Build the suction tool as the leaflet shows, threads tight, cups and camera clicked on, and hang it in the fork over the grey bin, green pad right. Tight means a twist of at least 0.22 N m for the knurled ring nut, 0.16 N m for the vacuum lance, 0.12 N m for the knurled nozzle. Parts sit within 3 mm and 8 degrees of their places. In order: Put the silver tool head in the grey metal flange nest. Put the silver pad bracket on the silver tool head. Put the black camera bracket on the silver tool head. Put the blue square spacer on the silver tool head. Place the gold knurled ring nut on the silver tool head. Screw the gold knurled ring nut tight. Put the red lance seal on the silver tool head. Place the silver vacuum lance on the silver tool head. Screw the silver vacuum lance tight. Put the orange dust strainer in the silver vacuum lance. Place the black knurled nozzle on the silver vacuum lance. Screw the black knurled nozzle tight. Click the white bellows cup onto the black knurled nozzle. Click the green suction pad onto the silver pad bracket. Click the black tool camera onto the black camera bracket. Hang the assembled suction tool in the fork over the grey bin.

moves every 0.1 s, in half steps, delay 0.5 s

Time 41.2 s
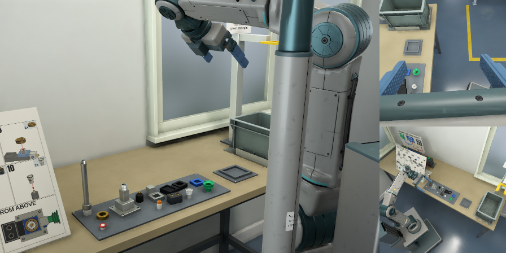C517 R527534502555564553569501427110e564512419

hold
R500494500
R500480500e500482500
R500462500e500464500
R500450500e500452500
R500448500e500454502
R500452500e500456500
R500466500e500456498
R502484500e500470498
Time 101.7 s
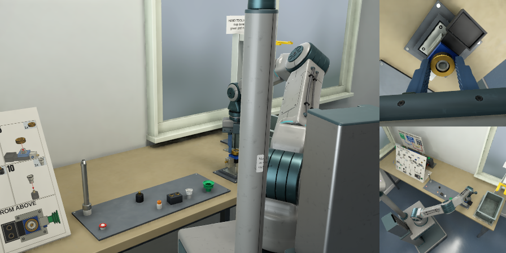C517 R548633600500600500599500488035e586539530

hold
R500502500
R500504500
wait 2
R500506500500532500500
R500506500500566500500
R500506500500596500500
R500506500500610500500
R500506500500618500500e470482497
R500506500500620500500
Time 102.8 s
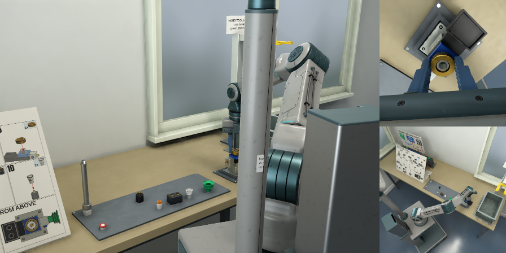C517 R548633600500600500598500482035e585539530

R500506500500620500500
R500506500500620500500
R500506500500620500500
R500506500500620500500
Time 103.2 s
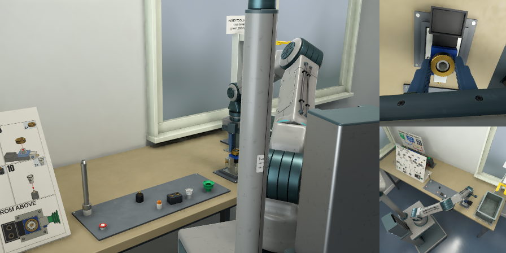C517 R548633600500600500563500422035e580535529

R500506502500620500500
R500506502500620500500
R500506502500620500500e465494500
R500504502500620500500
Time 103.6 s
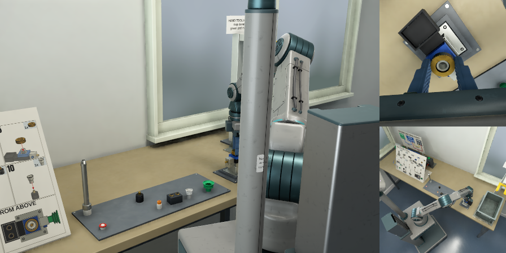C517 R548633600500600500486500401035e573531528

R501504502500620500500
R501504502500620500500
R501504502500620500500
R501504502500620500500
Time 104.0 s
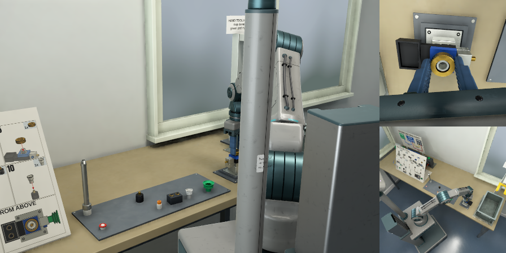C517 R548633600500600500419500442035e565529527

R501504502500620498500
R501504502500620498500
R501504502500620500500e467502500
R502504500500620500500
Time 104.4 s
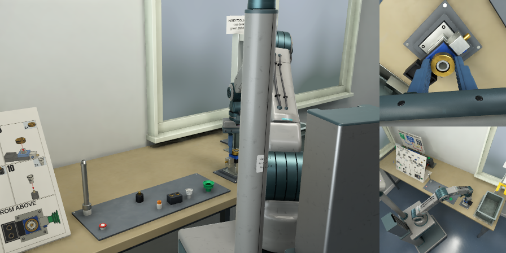C517 R548633600500600500402500520035e558527526

R502504500500620500500
R502504500500620498500
R502504500500620498500
R502504500500620498500
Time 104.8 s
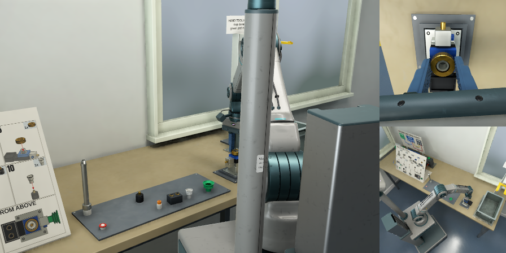C517 R548633600500600500447500585035e550527526

R502504500500620500500
R502504500500620498500e467508500
R502504500500620498500
R502504500500618498500
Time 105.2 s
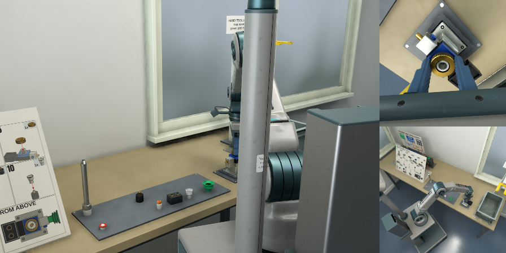C517 R548633600500600500525500597035e543528526

R502504500500606498500
R502504500500588498500e455518499
R502504500500554498500
R502504500500524498500
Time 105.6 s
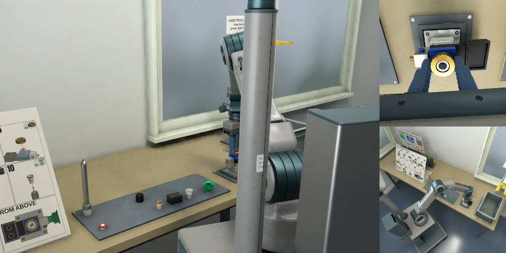C517 R548633600500600499588500548035e536530526

hold
hold
R500504500500500500514
R500504500500500500511
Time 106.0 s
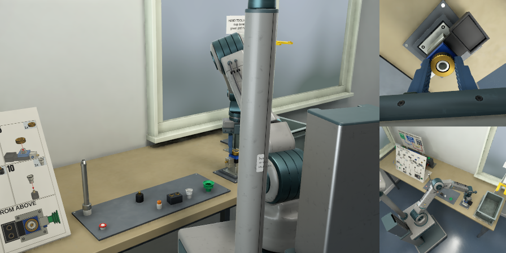C517 R548633600500600500600500491035e529532526

hold
hold
R502498499500496500500
R502500500500470500500
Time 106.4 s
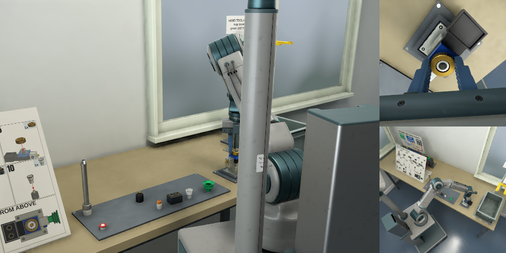C517 R548633600500600500599500488035e529532526

R500500500500438500500
R498500500500410500500
R500498498500396500500
R502498500500388500500
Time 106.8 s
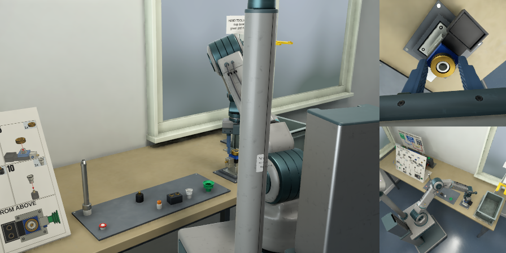C517 R548633600500600500599500489046e529532526

R502498500500386500500
R500500500500386500500
R500498500500386500500
R500498500498386500500
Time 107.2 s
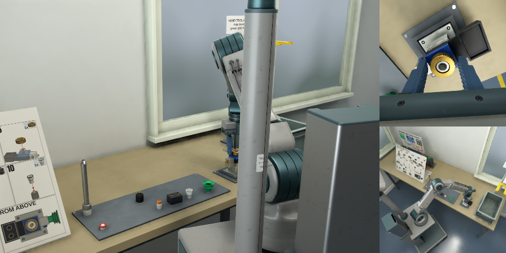C517 R548633600500600500591500542046e533530526

R500498500498386500500
R500500500498386500500
R500500500500386500500
R500500500500386502500
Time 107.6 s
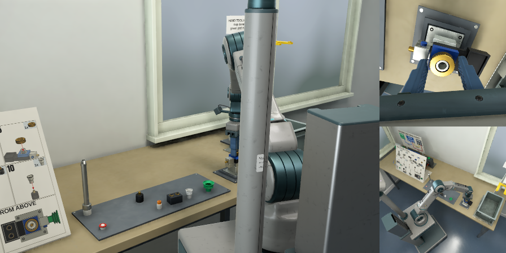C517 R548633600501600500543500590046e539529526

R500500500500386502500
R500498500500386500500
R498500500500386500500
R498500500498386500500
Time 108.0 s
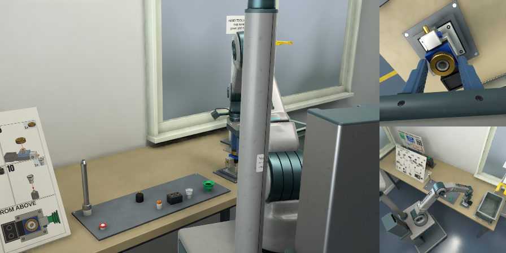C517 R548633600501600500457500590046e547527526

R502500500498386500500
R502500500500386500500
R500500500500386500500
R500500500500386500500
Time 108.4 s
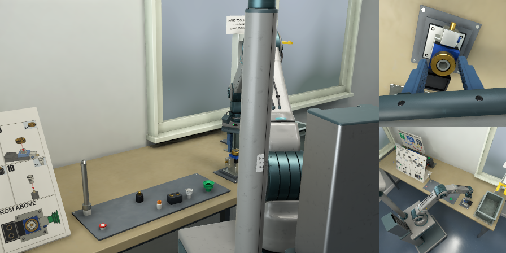C517 R548633600500600500406500533046e554527526

R500500500500386500500
R500500498500386500500
R500500500500386500500
R500500500500386500500e542514504
